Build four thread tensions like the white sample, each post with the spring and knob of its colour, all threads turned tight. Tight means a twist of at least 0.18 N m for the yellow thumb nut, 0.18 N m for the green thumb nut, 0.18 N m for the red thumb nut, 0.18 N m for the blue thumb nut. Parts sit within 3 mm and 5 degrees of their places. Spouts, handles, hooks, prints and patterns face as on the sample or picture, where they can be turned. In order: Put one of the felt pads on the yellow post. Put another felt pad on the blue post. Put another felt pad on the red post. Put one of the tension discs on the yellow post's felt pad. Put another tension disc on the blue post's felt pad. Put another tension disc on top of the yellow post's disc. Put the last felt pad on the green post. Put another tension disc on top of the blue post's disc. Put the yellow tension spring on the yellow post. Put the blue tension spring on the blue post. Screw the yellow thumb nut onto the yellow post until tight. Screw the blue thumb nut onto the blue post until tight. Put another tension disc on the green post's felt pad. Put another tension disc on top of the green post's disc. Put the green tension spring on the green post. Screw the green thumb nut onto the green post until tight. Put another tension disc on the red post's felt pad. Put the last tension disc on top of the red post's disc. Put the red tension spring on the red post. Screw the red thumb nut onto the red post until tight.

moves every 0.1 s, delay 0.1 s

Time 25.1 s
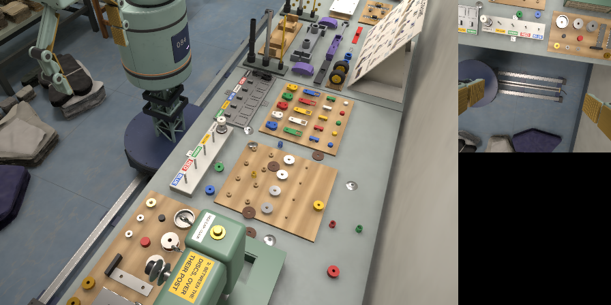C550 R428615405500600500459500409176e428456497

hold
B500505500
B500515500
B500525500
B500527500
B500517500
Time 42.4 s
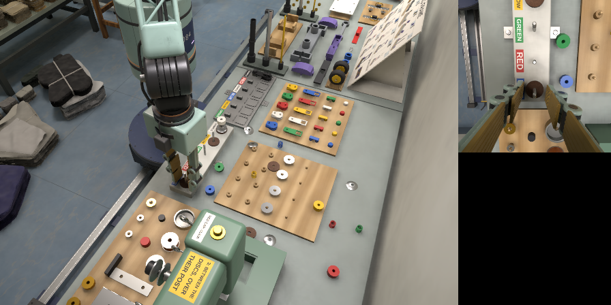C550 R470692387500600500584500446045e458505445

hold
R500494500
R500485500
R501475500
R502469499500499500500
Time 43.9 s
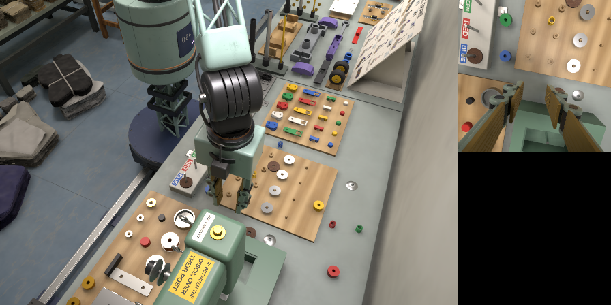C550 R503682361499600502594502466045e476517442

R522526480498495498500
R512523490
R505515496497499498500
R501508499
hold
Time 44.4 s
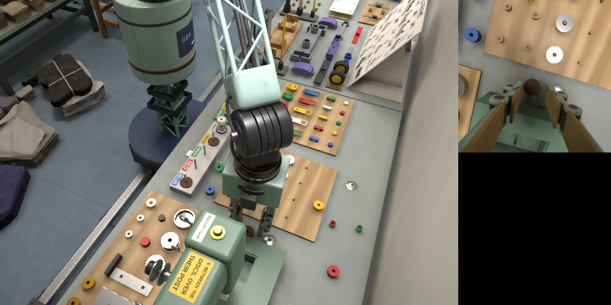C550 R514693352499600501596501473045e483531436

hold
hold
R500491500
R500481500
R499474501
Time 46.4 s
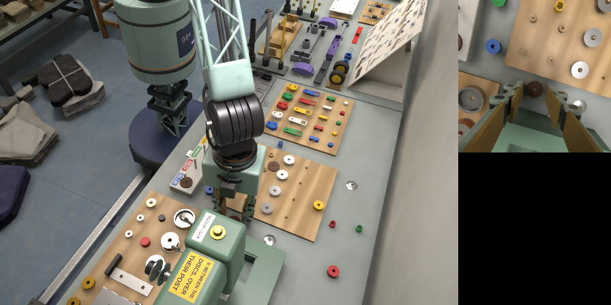C550 R503697361500600499597500475045e478525437

hold
hold
R500500500
hold
R500500500500500500483
hold
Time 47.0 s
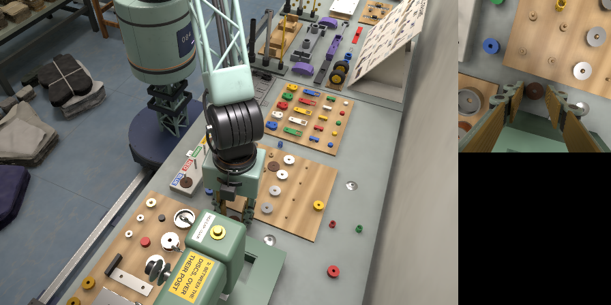C550 R503698361500600499597500475044e478526436

hold
hold
hold
hold
R500489501
R498478503
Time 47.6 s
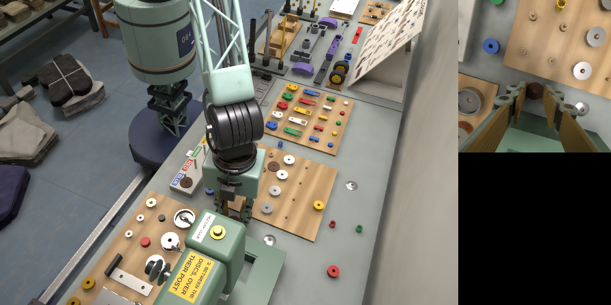C550 R503698361500600499597500475034e478525437

R490470515
R481471529501500500500
R474473540
R469479546
R467485549
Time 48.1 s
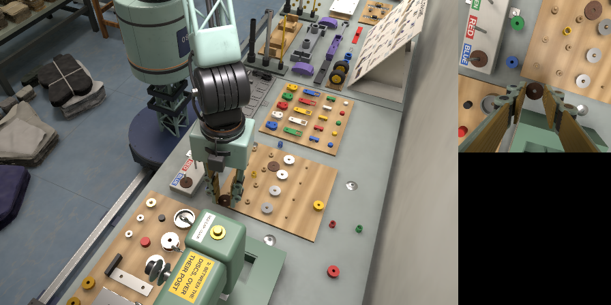C550 R496684371501600497597499475034e472510446

R468488549
R470491545
R473496540
R481502529
R489506517
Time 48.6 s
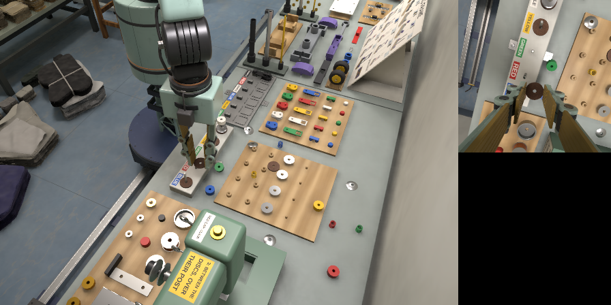C550 R478678398501600498597498475034e462492458

R495506507
hold
R500501500
hold
hold
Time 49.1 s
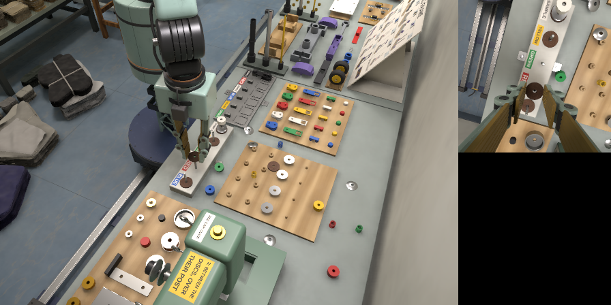C550 R476680401500600500597500475034e462493457

hold
R500501499
R500502499
R500504499
R500504500
R500505500
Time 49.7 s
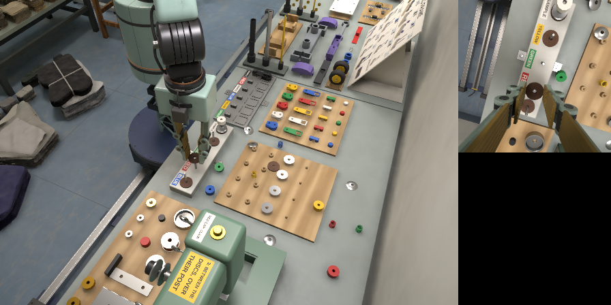C550 R477682400500600500597500475034e462494456

R500506500
R500510500
R500514500
R500517500
R500518500
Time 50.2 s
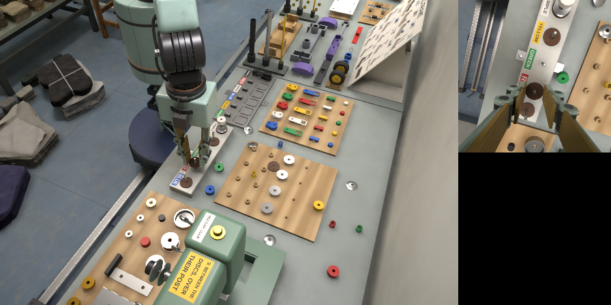C550 R477687400500600500597500475034e463497454

R500514500
R500509500
R500504500
hold
hold
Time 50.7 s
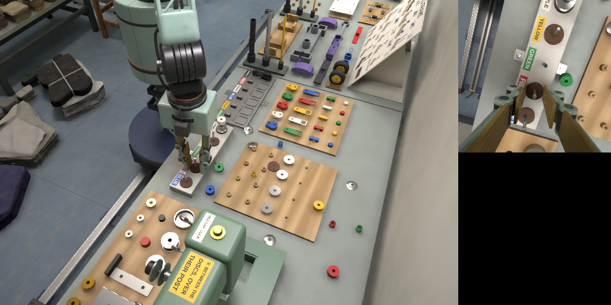C550 R477692400500600500597500475034e464501450

R500500500500500500510
R500500500500500500508
hold
hold
R500494500
R500484500
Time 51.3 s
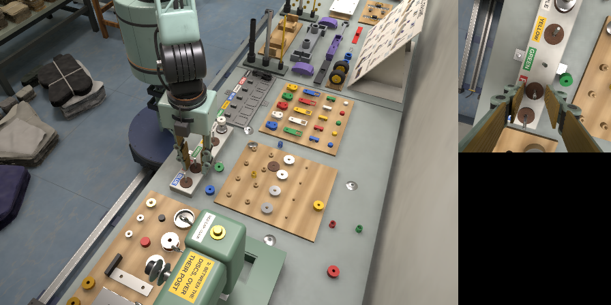C550 R477692400500600500597500475042e463501450

R501473501
R503468502500499500500
R512472508501497500500
R527484516501495500500
R541498524501492500500
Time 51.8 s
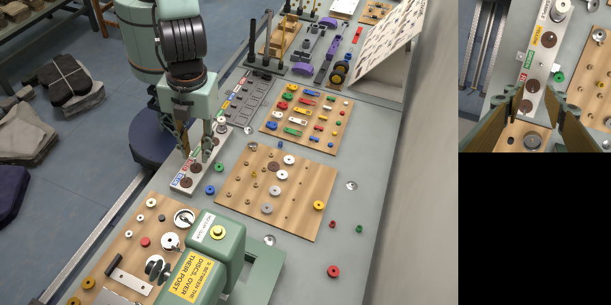C550 R479679402500600499597499477042e463492458

R548506529500490500500
R550510530500489500500
R550513531501488500500
R547516528501489499500
R542518526501491499500
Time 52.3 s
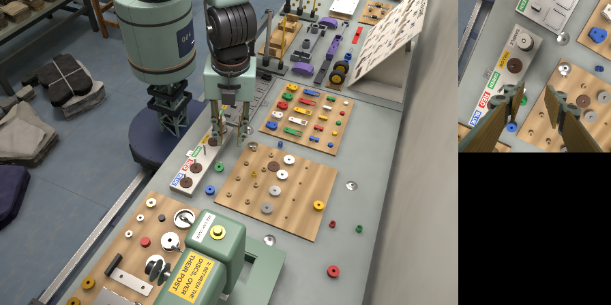C550 R503682417499600499600501496042e481492466

R532518520501494499500
R520517513501496498500
R509512506
hold
R500501500
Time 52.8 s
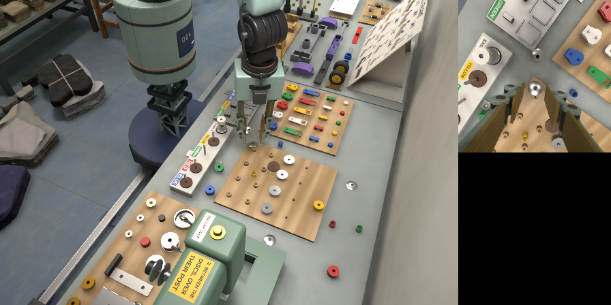C550 R518690426499600499600501506042e494497467

hold
hold
R500506500500501500500
R500512500500503500500
R500513500500503500500
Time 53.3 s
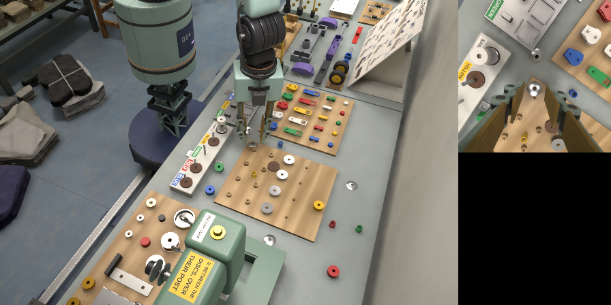C550 R518691426500600500600500506042e494498466

R500509500
R500506500
R500505500
hold
hold
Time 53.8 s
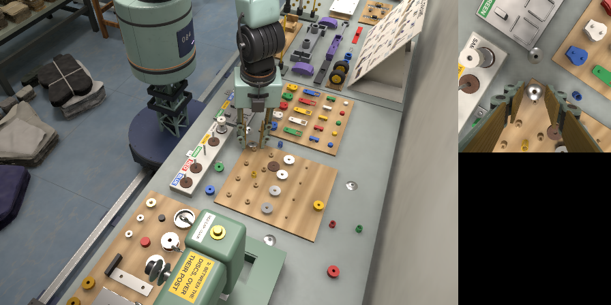C550 R518696426500600500600500503042e496502463

R500500500500500500490
R500500500500500500483
hold
hold
hold
hold
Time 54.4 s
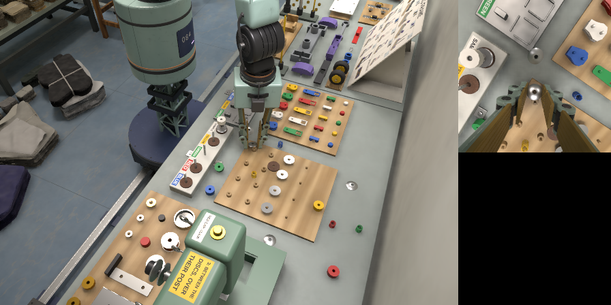C550 R518696426500600500600500503029e496502463

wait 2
R500490500
R498479500
R488474500502500500500
R477477499505500500500
R461476499510500500500
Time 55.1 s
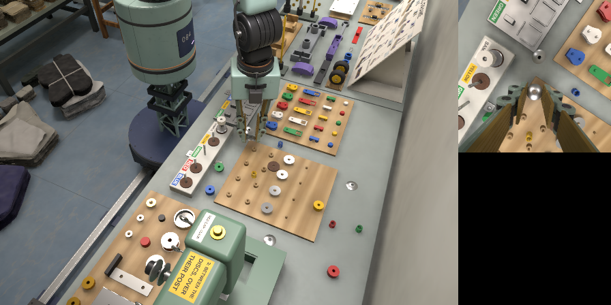C550 R514688426500600501600500503029e492496467

R451476498513500500500
R449481497513500501500
R455490498511500502500
R470502499507500502500
R483512500
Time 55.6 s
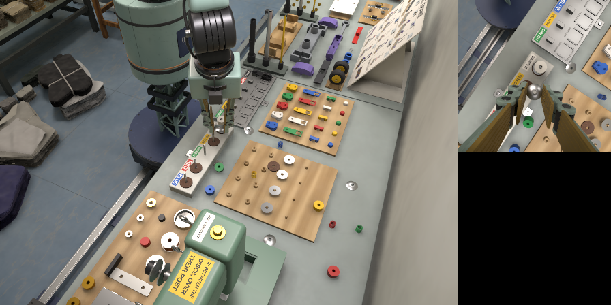C550 R491678425501598520600498503029e472492462

R494511500501499502500
hold
hold
R500500500
hold
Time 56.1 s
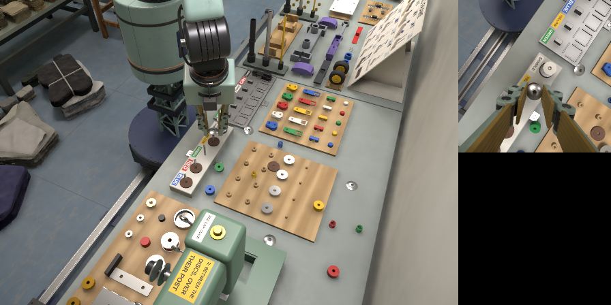C550 R488682425499598522600500503029e471495458

R499501500
R499503500
R500504500
R500504500
R500504500
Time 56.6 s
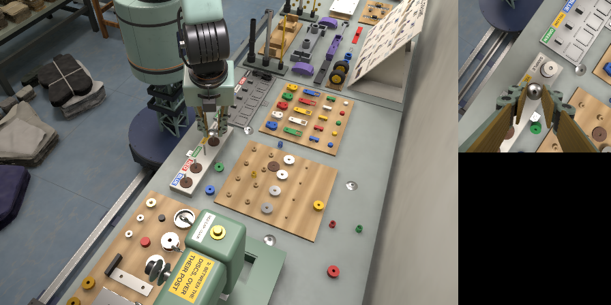C550 R488683425499598522600500503029e471495458

R500506500
R500512500
R500516500
R500515500
R500509500
